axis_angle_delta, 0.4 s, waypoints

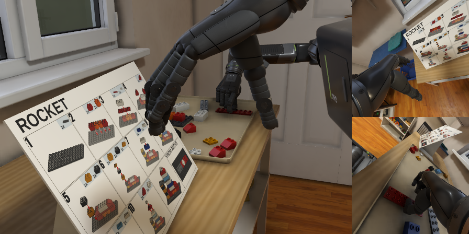R 331 -406 12, 4 13 -99, 28 95 14, 26, tips 15 19 106, 16 76 107, 6 44 75, -10 40 66, -21 39 60. L 398 422 279, 0 0 -100, -100 0 0, 96, tips 15 12 123, 21 -106 124, 4 -106 125, -13 -107 122, -28 -104 102. Base. Camera 401 788 406, 10 -94 -32, -99 -10 -3

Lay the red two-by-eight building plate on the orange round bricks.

right position: -0.4 -1.0 2.3; rotation: -0.94 0.34 0.00 3.2; gripper: 2.7; thumb: 0.2 -0.1 0.1; index: 0.0 0.0 0.0; middle: 0.0 0.0 0.0; ring: 0.0 0.0 0.0; little: 0.0 0.0 0.0
left position: 0.0 0.0 0.0
base: 0.0 0.0 0.0
